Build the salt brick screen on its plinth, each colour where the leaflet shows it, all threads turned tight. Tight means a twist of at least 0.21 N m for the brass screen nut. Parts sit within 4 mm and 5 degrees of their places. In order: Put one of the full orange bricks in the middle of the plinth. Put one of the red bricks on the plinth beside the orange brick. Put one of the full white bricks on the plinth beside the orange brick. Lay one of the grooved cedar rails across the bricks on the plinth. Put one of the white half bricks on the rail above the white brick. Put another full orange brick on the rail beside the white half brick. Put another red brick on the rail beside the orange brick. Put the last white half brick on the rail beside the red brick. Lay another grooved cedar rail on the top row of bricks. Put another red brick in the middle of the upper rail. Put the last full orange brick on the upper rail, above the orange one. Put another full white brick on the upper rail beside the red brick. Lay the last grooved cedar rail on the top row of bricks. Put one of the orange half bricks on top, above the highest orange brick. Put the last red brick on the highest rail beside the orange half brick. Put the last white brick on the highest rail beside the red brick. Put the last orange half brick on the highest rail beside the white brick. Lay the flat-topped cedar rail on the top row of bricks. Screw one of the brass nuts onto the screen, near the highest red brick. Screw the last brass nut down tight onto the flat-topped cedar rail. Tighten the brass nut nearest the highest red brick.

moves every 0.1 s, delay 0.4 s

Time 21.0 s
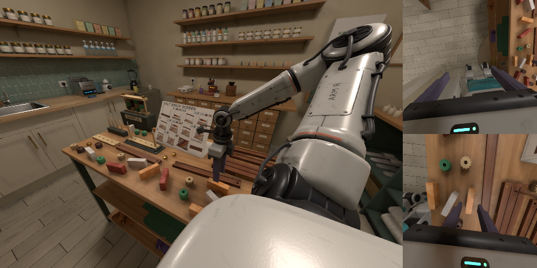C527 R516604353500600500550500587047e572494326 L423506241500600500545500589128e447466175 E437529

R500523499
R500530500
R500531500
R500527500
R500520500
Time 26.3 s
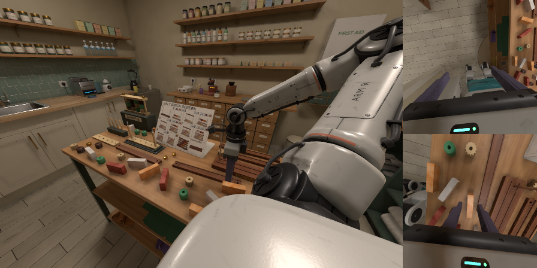C527 R529602350500600499532501595047e580492314 L423506241500600500545500589128e447466175 E437529

hold
R500502500
R500511500
R500522501
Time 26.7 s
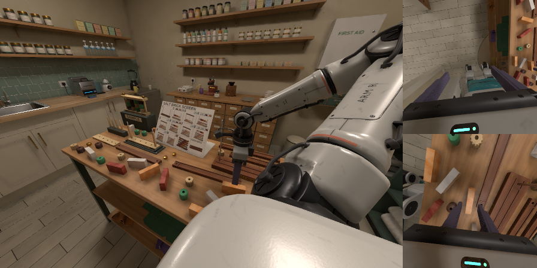C527 R532604350500600500527500596047e581492313 L423506241500600500545500589128e447466175 E437529

R500529501
R500531501
R500527500
R500520500
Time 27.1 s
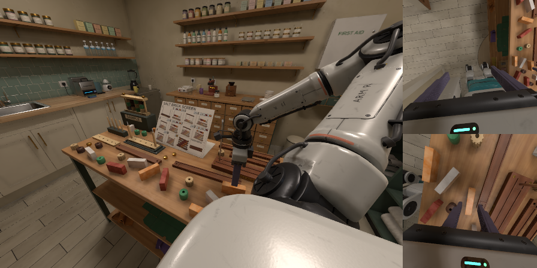C527 R532610350501600499528500596047e580494316 L423506241500600500545500589128e447466175 E437529

R500510500
R500503500
hold
R500500499500499500460
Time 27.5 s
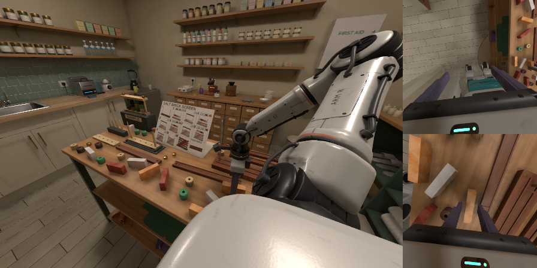C527 R533620350501600499528501596047e577498324 L423506241500600500545500589128e447466175 E437529

R500499500500499500460
R500499500500500500460
R500500500500500500465
R500500500
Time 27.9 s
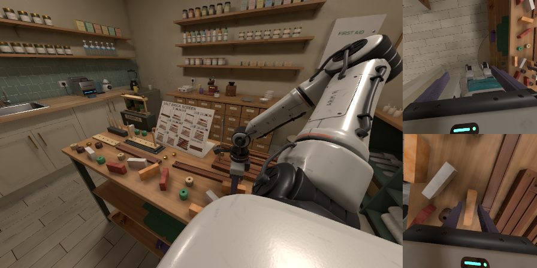C527 R533621350501600499527500596047e577498325 L423506241500600500545500589128e447466175 E437529

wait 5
R500487500
R500472500
R500458500
R500449500e515489468
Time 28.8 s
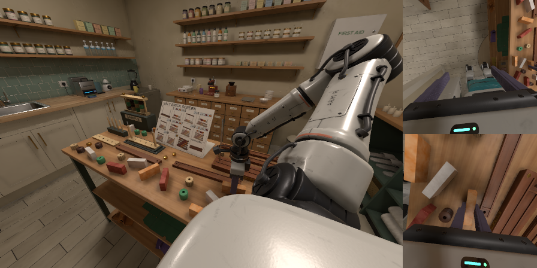C527 R533620350501600499527500596025e577498325 L423506241500600500545500589128e447466175 E437529

R498445502500502500500e522502470
R497446505500504500500e524515479
R495448509500507500500e520523493
R493452512500509500500e513523506
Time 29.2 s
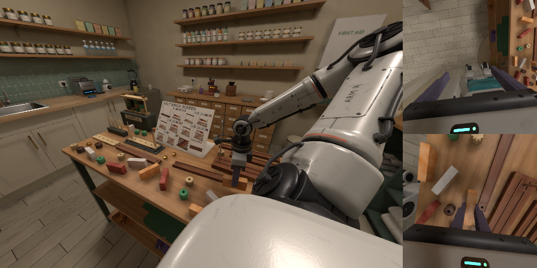C527 R533604350501600500527500596025e581493314 L423506241500600500545500589128e447466175 E437529

R491463514500511500500e502512513
R491475514500511500500
R494487509500507500500
hold
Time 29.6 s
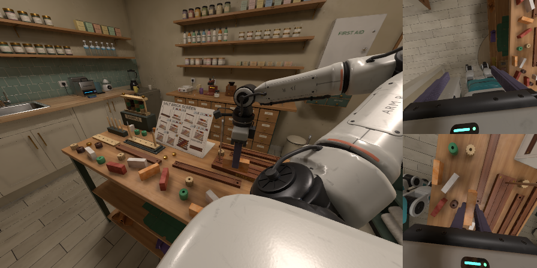C527 R530581353500600500536500593025e589501309 L423506241500600500545500589128e447466175 E437529

hold
hold
hold
hold
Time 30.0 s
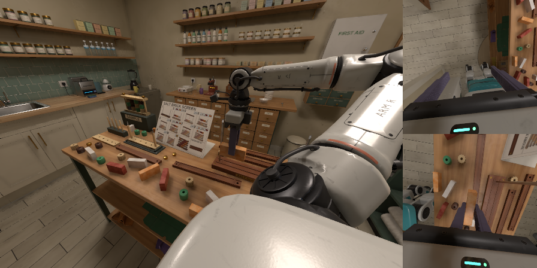C527 R528575357501600499545500589025e588501313 L423507241500600500545500589128e447466175 E437529

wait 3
R508505505
R518512511
R527518516
R532521519
R535523521
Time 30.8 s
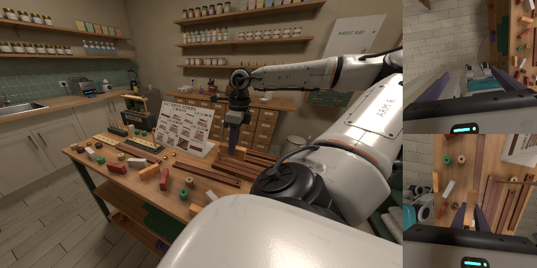C527 R528575357500600500545500589025e588501312 L423507241500600500545500589128e447466175 E437529

R537524522
R537525522
R536525521
R530525518
